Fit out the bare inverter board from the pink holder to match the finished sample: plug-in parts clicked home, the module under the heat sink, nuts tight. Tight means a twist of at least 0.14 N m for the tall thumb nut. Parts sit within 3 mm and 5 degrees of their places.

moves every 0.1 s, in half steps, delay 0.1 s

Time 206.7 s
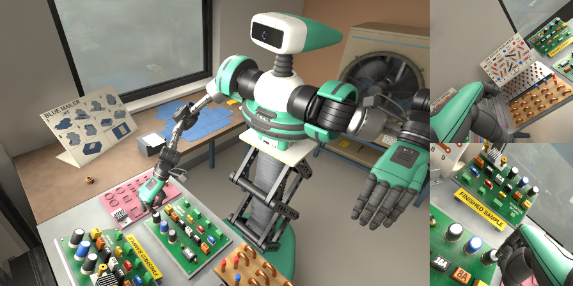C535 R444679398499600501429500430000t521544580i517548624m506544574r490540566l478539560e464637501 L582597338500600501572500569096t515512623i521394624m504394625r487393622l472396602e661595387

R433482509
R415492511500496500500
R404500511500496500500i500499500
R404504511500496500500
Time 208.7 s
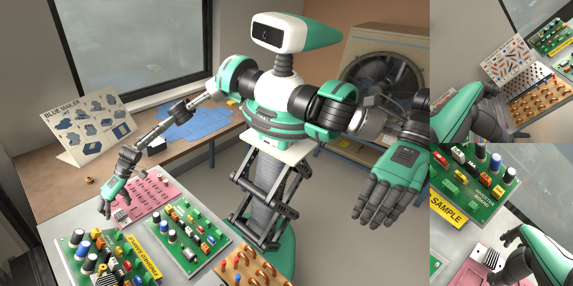C535 R409683403500600501432500426078t516499625i521596627m506590625r490540566l478539560e459630498 L582596338500600501572500569096t515512623i521394624m504394625r487393622l472396602e661595387

hold
hold
hold
R500504500t500505501i500495500m500494500
R500508500t500511501i500489500m500488500
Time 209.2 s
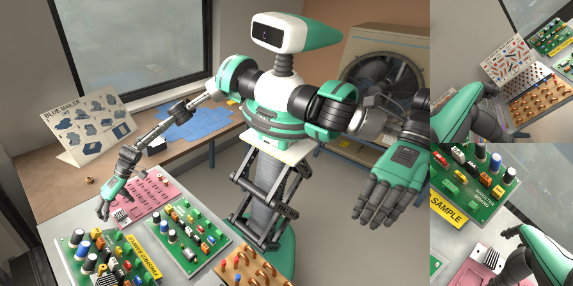C535 R408683403500600501432500426096t515488623i524603625m506606625r490540566l479539560e459630498 L582596338500600501572500569096t515512623i521394624m504394625r487393622l472396602e661595387

R500512500t500515501m500488500
R500512500t500513500i500494498m500488500
R500512500t500513500i500493499m500488500
R500510500t500512500i500488500m500488500
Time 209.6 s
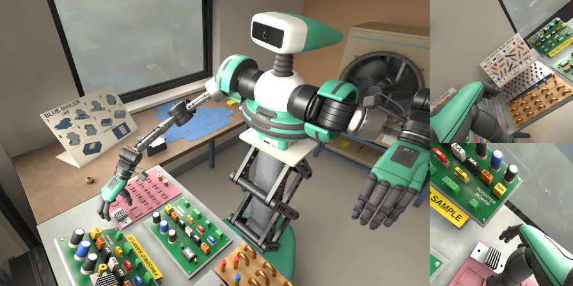C535 R408685403500600501432500426074t515503624i523592625m506592625r490540566l479539560e460631498 L582597338500600501572500569096t515512623i521394624m504394625r487393622l472396602e661595387

R500510500t500506500i500489500m500495500
R500510500502498501500t500504500i500494500m500495500
R500510500t500501500i500499500m500499500
R500510500500500500500t500506500i500498500m500496499r500500498l500500499
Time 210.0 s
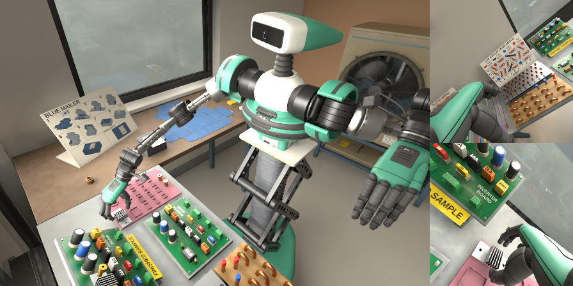C535 R408687403500600501433501426052t515513624i523579625m506582625r490540566l479539560e460631497 L582596338500600501572500569096t515512623i521394624m504394625r487393622l472396602e661595387

R500510500t500499500i501500500m500499500r500500499l501500500
R500510500t500503500i500497500m500497500
R500510500t500499500i500499500m500500501r500500501l500500501
R500510500
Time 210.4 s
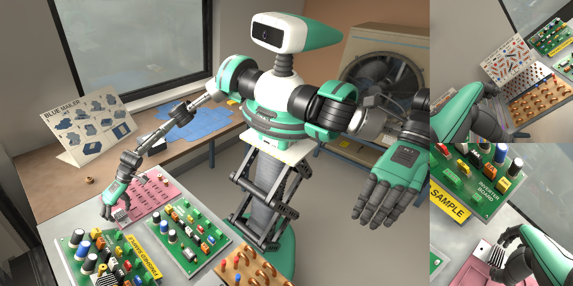C535 R408689403500600501433501426048t515515624i524578625m506579625r490540565l479539559e461632497 L582597338500600501572500569096t515512623i521394624m504394625r487393622l472396602e661595387

R500506500i500501500
hold
hold
Rt500503500i500497500m500496499
Rt500505500i500495500m500494499
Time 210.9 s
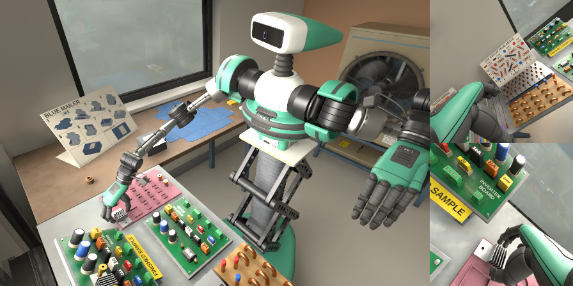C535 R408691403500600501433501426048t515515624i524578625m506579626r490540566l478539560e461632497 L582597338500600501572500569096t515512623i521394624m504394625r487393622l472396602e661595387

hold
Rt500504500i500495500m500495500
Rt500504500i500495500m500496500
Rt500499500i500499500m500501500
